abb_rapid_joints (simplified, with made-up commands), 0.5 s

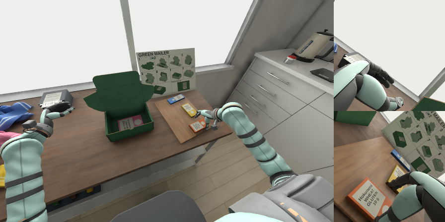R joints 1 46 13 123 72 -89 34, 425 -381 811, 0 0 -100, 99 14 0, 81, tips 13 -8 104, 17 86 105, 3 87 105. L joints 26 14 11 101 56 -45 69, 629 222 930, 55 -82 -14, -83 -56 0, 30, tips 13 -18 104, 17 -61 105, 3 -61 105. Torso joints 197. Base. Head -22 39. Camera 167 -33 1314, 59 -29 -75, -36 -93 7
T_ROB_R: MoveAbsJ [1.2,45.8,12.9,122.6,72.3,-89.4,34.5], v10, fine, tool0;
T_ROB_R: g_MoveTo 80.6;
T_ROB_R: Set_thumb [12.8,-7.8,104.1];
T_ROB_R: Set_index [17.4,86.3,105.2];
T_ROB_R: Set_middle [3.4,86.9,105.2];
T_ROB_L: MoveAbsJ [26.1,14.3,10.7,101.5,56.2,-45.4,69.0], v10, fine, tool0;
T_ROB_L: g_MoveTo 30.4;
T_ROB_L: Set_thumb [12.9,-17.7,104.1];
T_ROB_L: Set_index [17.3,-60.6,105.3];
T_ROB_L: Set_middle [3.5,-60.8,104.8];
Set_torso [196.9];
Set_base [0.0,0.0,0.0];
Set_head [-21.7,38.9];

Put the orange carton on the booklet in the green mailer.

T_ROB_R: MoveAbsJ [1.3,45.2,12.3,121.9,71.4,-88.6,33.5], v10, fine, tool0;
T_ROB_R: g_MoveTo 74.9;
T_ROB_R: Set_thumb [12.8,-2.3,104.1];
T_ROB_R: Set_index [17.4,81.8,105.2];
T_ROB_R: Set_middle [3.4,80.9,105.2];
T_ROB_L: g_MoveTo 30.3;
T_ROB_L: Set_thumb [13.0,-17.5,104.1];
T_ROB_L: Set_index [17.3,-60.6,104.8];
T_ROB_L: Set_middle [3.5,-61.5,104.8];
Set_base [0.1,-0.1,0.0];
